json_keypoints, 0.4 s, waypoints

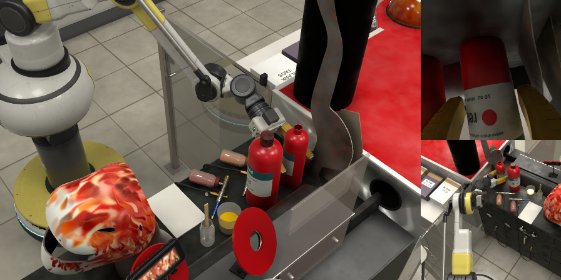R 366 -792 75, -10 -92 -37, 99 -11 0, 73. Camera -337 -1328 1050, 43 55 -71, 78 -63 -2
{"arm": {"points": [378.1, -680.9, 119.3, 320.1, -786.8, 74.7, 412.7, -796.6, 74.8]}}

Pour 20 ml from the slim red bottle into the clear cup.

{"arm": {"points": [377.9, -681.2, 119.7, 341.0, -789.2, 74.8, 391.1, -794.5, 74.6]}}
